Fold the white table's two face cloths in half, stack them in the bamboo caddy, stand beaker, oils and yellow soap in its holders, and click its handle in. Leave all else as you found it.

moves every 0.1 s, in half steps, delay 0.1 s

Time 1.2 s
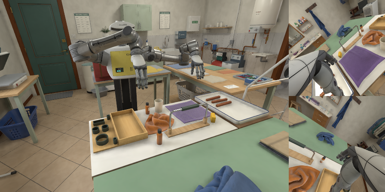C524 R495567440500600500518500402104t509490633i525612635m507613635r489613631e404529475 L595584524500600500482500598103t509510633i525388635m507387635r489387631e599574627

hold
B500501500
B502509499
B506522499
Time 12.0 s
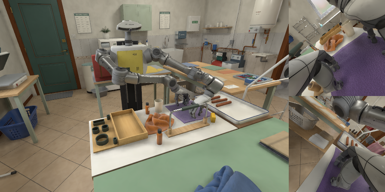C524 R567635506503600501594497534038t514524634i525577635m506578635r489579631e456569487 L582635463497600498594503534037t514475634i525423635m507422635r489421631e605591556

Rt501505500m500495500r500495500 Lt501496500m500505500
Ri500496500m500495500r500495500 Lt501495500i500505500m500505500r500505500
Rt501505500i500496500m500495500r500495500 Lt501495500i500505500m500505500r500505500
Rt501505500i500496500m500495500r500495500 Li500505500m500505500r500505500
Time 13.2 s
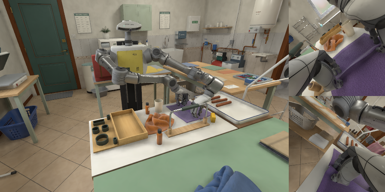C524 R567635505503600501594497534014t516533635i525563635m506562636r489561631e456569487 L582635463497600498594503534018t515473634i525439636m507438635r489439631e605591556

Ri500495500m500495500r500495500 Li500508499m500505500r500505500
Rt500501500i500495500m500495500r500494500 L498506502m500505500r500505500
Ri500495500m500494499 Lm500506500r500505500
Ri500494499m500494499 Lt501490498i499502499m500502499
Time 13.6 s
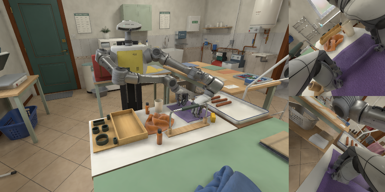C524 R567635505503600501594497534006t516535635i525558636m506558636r489555632e456569487 L582635463497600498594503534011t515473634i525448635m507445635r489445632e605591556

Ri500494499m500495499 Lt503474493i497510496m499505497
Rt502519495i498492497m500496498 Lt505461485i495518491m499508494
Rt504534487i496485493m499492495 Lt505462483i494520489m499510494
Rt506545478i494479489m499488493 Lt505462483i494520489m499511495
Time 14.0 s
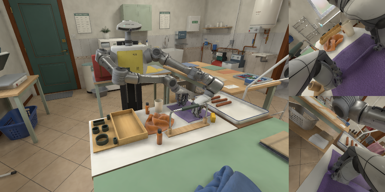C524 R567635506503600501594497534002t516535635i525553635m507553636r489552632e456569487 L582635464497600498594503534000t516465633i525450634m506448634r489449632e605591556

Rt506543478 Lt505462483i494521489
Rt506542478 Lt505462482m498512494
Rt506542479 Lt505461482m497513494
Rt506541479r500501500 Lt505460482
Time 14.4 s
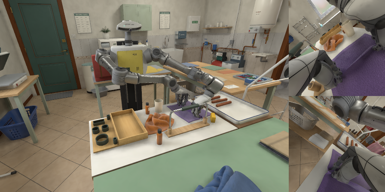C524 R567635505503600501594497534000t517538634i525554635m503552635r489551631e456569487 L582635463497600498594503534000t516464633i525450634m507448635r489449632e605591556

Rt506542478 Lt505460482
Rt506542478 Lt505460481
Rt506542478 Lt505460481
R498500504t506542478 L498500502t505460481
R498496502t506542478 L498496502t505460481
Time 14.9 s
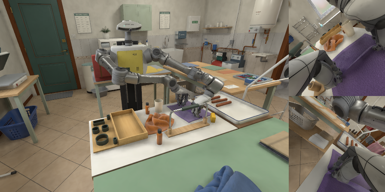C524 R567635505503600501594497534000t517539634i525554635m502552635r489550631e456569487 L582635463497600498594503534000t516464634i525449634m508449635r489449632e605591556

R498482500t506541479i494478489e502482496 L498482504t505460480
R498468500t506541479e504478496 L496468506t505460480
R498462500t506541478e502478496 L496462506t505460481
R498466500t506541478i494477488 L496464506t505460481
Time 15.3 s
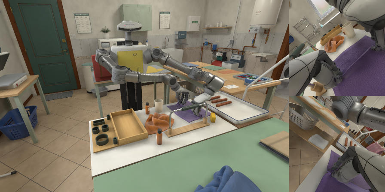C524 R567631505503600501594497534000t517539634i525554636m503552635r489550631e456566486 L582631464497600498594503534000t516464634i525450634m508448635r489449632e606590557

R498480500t506541479 L496480506t505460481
Rt506541479 L498490502t505460481
Rt506541478 L498498502t505460481
Rt506541478 Lt505460481
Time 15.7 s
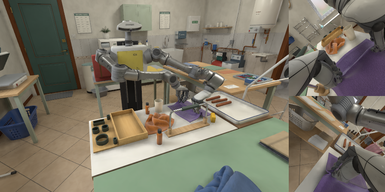C524 R567628505503600501594496534000t517539634i525554636m502552635r489550631e456564485 L582628464497600498594504534000t516464634i525449635m508448635r489449632e607589557

Rt506541478 Lt505460481
Rt506541478 Lt505460481
Rt506541478 Lt505460481
Rt506541478 L496496504t505460481
Rt506541478 Lt505460481
Rt506541478 Lt505460481
Rt506541478 Lt505460481
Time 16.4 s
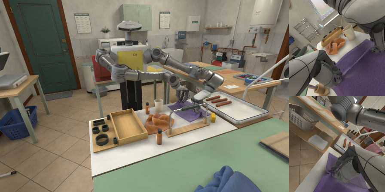C524 R567628505503600501594496534000t517539634i525554636m502552635r489550631e456564485 L582628465497600499594504534000t516464634i525449635m508448635r489449632e607589557

Rt506541478 Lt505460481
Rt506541478 Lt505460481
Rt506541478 Lt505460481
R498484502t506541478 L498482502t505460481
R498458502t506541478 L498458502t505460481
R498428502t506541478 L498426502t505460481
R496404502t506541478 L498402502t505460481
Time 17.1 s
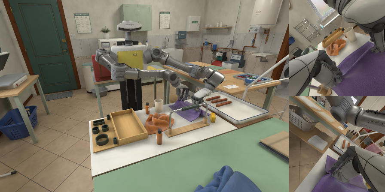C524 R567623505503600501594496534000t517539634i525554636m502552635r489550631e456562485 L582623465497600499594504534000t516464634i525449635m508448636r489449632e608587557

R496388502t506541478 L496386502t505460481
R498382502t506541478e502428498 L498382502t505460481e509440476
R496380502t506541478 L496382500t505460481
R492382502t506541478 L492382500t505460480
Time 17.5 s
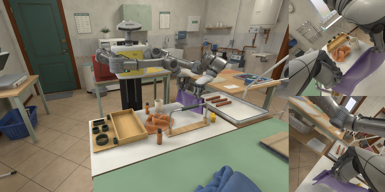C524 R567600505503600501594496534000t517539634i525554636m502552635r489550631e455549483 L582599465497600498594503534000t516464634i525449635m508448636r489449632e610577554

R470404490t506541478 L468404490t505460480
R435438474t506541478 L433438472t505460481
R406470461t506541478 L402472458t505460481
R394490454t506541478e406498465 L390490454t505460481
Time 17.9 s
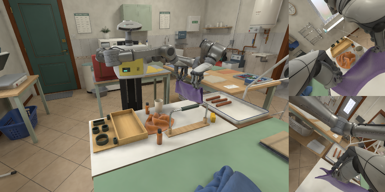C524 R559583501504600501594496534000t517539634i525554636m502552635r489550631e449539481 L573583461497600499594504534000t516464634i525449635m508448636r489449632e609568547

R394498454t506541478 L390496456t505460480
R394502458t506541478 L392498458t505460480
R394502458t506541478 L392498458t505460480
R394500458t506541478 L390498456t505460481
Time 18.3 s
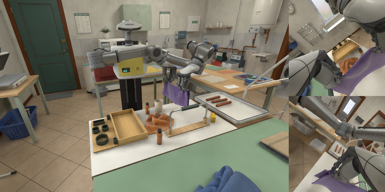C524 R537582492504600501594496534000t517539634i525554636m502552635r489550631e428539474 L551582451497600499594503534000t516464634i525449635m508448636r489449632e601569534

R392500456t506541478e400506492 L390498456t505460481
R392500456t506541478 L390500456t505460480
R394502456t506541478 L392498456t505460480
R394502456t506541478 L392498456t505460480
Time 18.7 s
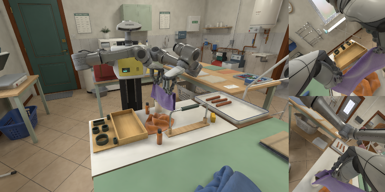C524 R515582483504600501594496534000t517539634i525554636m502552635r489550631e406540472 L528583441497600499594503534000t516464634i525449635m508448636r489449632e589570520

R394502456t506541478 L392500456t505460481
R394504456t506541478e411508517 L392502456t505460481
R406524461t506541478e419514519 L404522463t505460480
R425558472t506541478 L425554472t505460480
